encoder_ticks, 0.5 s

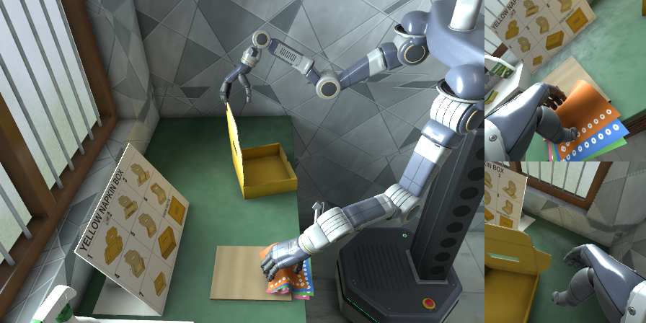R joints 2 67 5 54 15 -90 5, 689 -161 1030, -10 34 -93, 100 2 -10, 66, tips 15 6 124, 21 87 125, 4 87 126, -13 88 121, -28 90 109. L joints 31 28 7 78 21 -75 -39, 533 433 821, 4 0 -100, -100 1 -4, 59, tips 15 -12 124, 21 -85 125, 4 -85 125, -12 -80 121, -27 -86 109. Torso joints 573. Base. Camera 560 1091 1730, 8 -78 -62, -100 -6 -6
2070,2810,2107,2667,2215,1024,2107,66,15,6,124,21,87,125,4,87,126,-13,88,121,-28,90,109,2402,2369,2129,2940,2286,1196,1607,59,15,-12,124,21,-85,125,4,-85,125,-12,-80,121,-27,-86,109,573,0,0,2048

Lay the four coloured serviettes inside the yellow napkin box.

2070,2811,2107,2667,2215,1024,2107,66,15,6,124,21,88,125,4,88,126,-13,88,121,-28,90,109,2406,2358,2133,2948,2294,1194,1601,34,15,-19,124,21,-78,125,4,-78,125,-12,-72,121,-28,-78,110,573,0,0,2048
